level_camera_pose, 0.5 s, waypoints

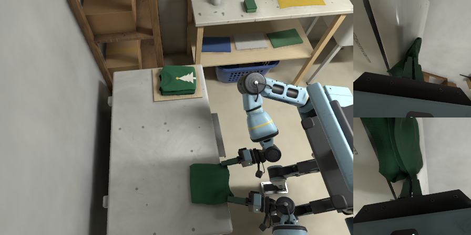R 188 1063 335, -94 30 -13, -30 -95 -7, 4. L 199 1061 178, -95 26 20, -24 -96 12, 3. Base. Camera 1940, -2 88 48, 100 3 0
R547766334406530487470405493004 L550765295405526520476404512003 B500500500

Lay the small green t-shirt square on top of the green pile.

R548766334406533487468406493000 L552766295406528520474404512005
